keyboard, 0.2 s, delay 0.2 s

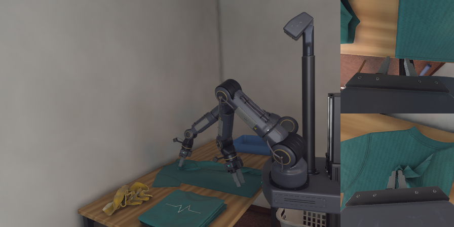R 22 601 1699, -36 93 10, 28 0 96, 5. L 312 573 1285, 28 94 -20, 59 0 81, 40. Base. Camera 1404, -1 15 99, 100 8 0

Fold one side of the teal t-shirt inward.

R> r5 x5
